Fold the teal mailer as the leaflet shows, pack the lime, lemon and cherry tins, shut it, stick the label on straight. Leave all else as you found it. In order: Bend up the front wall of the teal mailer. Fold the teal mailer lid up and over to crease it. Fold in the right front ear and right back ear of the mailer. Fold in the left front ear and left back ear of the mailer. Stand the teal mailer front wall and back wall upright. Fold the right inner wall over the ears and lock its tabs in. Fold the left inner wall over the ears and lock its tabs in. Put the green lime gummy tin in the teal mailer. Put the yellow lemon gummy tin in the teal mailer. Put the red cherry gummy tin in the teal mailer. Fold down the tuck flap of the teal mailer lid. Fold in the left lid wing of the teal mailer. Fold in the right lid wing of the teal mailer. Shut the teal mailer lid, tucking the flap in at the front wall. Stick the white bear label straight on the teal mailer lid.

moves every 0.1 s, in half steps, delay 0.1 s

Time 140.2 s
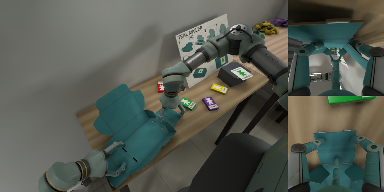C548 R524670372501600499524499403068t500460645i541523646m466520645e586586395 L469661319558559556418540542090t500560645i544474648m458476648e449621217

Rt500495501i498499501m496502501 Lt500501501i506497499
R503498500t500493501i502502501m493503501 Lt500496502
R501498501 Lt500495502
Lt500496502
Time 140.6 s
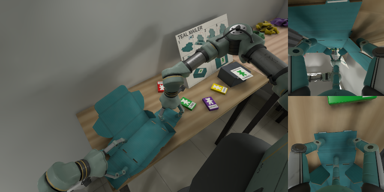C548 R524670372500600500524500403064t500458646i535520645m468519645e586586395 L469661319558559556418540542110t500565645i554469647m446469647e449621217

Rm496502501
Lt500498501
Ri502501501m497502501
R504504499t500498500i504502501m495502501
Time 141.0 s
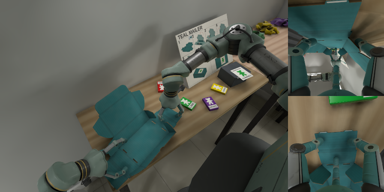C548 R524670372500600500524500403068t500455646i536521645m465520645e586585395 L469661319558559556418540542109t500562647i554469647m446469647e449621217

R504512499t500494500i510505501m490506501 L501496499503500497500t500499500
R504514499i511506501m488507501
Ri512507501m488507501
R503498500500500500500i513508501m488506501 L503498500499500501500
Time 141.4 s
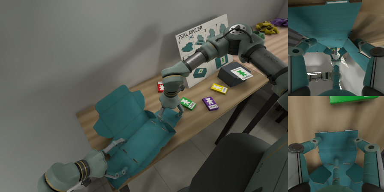C548 R524670372500600500524500403076t500449646i537521645m461523645e586586395 L469661319558558557419541542109t500562647i554469647m446469647e449621217

Ri514508502m488506502
Lt500500499
Ri508504501m493503501 Lt500501500
Rm496502500 Lt500501500
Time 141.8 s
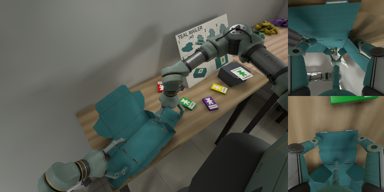C548 R524669372500600500524500403093t500449646i548528647m451528647e586585395 L469661319558559556419540542109t500562647i554469647m446469647e449621217

R506504497i503501500m498501500
R507512496i501501500m501500500 L503496500501500499500
R509518495i499500500m502499500
Ri498500500m504498500 L504498502
Ri497500500m505498500
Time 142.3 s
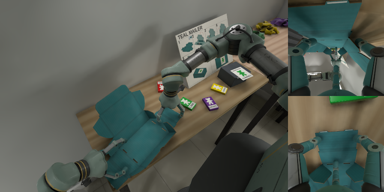C548 R524669372500600500524500403095t500449646i550527647m449528647e586586395 L469661319558558557419541542109t500563647i554469647m446469647e449621217

Ri496500500m506499500 L503500503499500501500
R507516499503500500500i494500500m508499500
Ri493500501m509498501
Rt500500501i492500501m510498501
